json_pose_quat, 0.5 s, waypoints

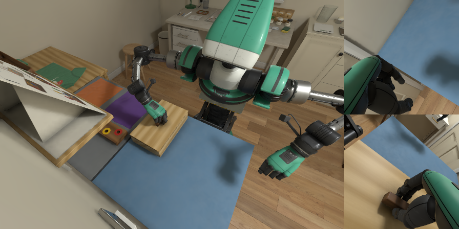R 405 -216 875, 1 1 -100, 1 100 1, 12, tips 15 33 124, 24 60 126, 6 60 125, -10 42 56, -22 42 51. L 424 298 925, 1 -1 -100, -86 50 -1, 18, tips 15 -24 124, 15 -70 126, 7 -43 74, -10 -40 66, -22 -39 59. Base. Camera 794 120 1534, -53 -35 -77, -52 85 -3
{"right": {"position": [0.405, -0.216, 0.875], "rotation": [0.003, 0.006, 1.000, 0.003], "gripper": 0.012, "thumb": [0.015, 0.033, 0.124], "index": [0.024, 0.060, 0.126], "middle": [0.006, 0.060, 0.125], "ring": [-0.010, 0.042, 0.056], "little": [-0.022, 0.042, 0.051]}, "left": {"position": [0.424, 0.298, 0.925], "rotation": [0.002, -0.498, 0.867, -0.005], "gripper": 0.018, "thumb": [0.015, -0.024, 0.124], "index": [0.015, -0.070, 0.126], "middle": [0.007, -0.043, 0.074], "ring": [-0.010, -0.040, 0.066], "little": [-0.022, -0.039, 0.059]}, "base": [0.000, 0.000, 0.000]}

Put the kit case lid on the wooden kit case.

{"right": {"position": [0.401, -0.218, 0.871], "rotation": [0.002, 0.006, 1.000, 0.001], "gripper": 0.000, "thumb": [0.019, 0.066, 0.109], "index": [0.021, 0.042, 0.119], "middle": [0.005, 0.045, 0.117], "ring": [-0.011, 0.042, 0.056], "little": [-0.021, 0.042, 0.051]}, "left": {"rotation": [0.002, -0.497, 0.868, -0.006], "middle": [0.007, -0.044, 0.074], "little": [-0.021, -0.039, 0.059]}, "base": [-0.001, 0.000, 0.000]}
